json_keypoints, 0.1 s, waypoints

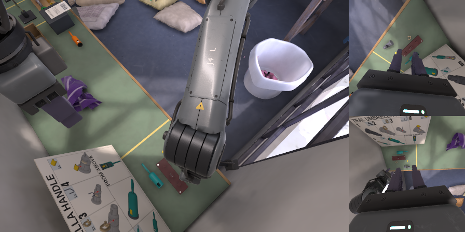R 539 -47 494, 16 1 -99, -79 -60 -13, 28. L 635 169 208, -1 0 -100, 92 -40 0, 28. Base. Camera 680 122 779, -35 4 -94, 14 99 -1
{"right": {"points": [519.9, -48.2, 612.1, 557.9, -32.7, 496.8, 519.7, -61.7, 490.4]}, "left": {"points": [635.4, 169.8, 328.3, 656.8, 159.8, 208.2, 612.4, 179.1, 208.4]}, "base": [0.0, 0.0, 0.000]}

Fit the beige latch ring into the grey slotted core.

{"right": {"points": [520.1, -48.7, 612.0, 557.6, -32.7, 496.5, 519.6, -62.0, 490.3]}, "left": {"points": [645.8, 180.1, 324.3, 669.4, 173.9, 204.4, 623.1, 185.8, 204.2]}, "base": [-0.1, 0.0, 0.000]}
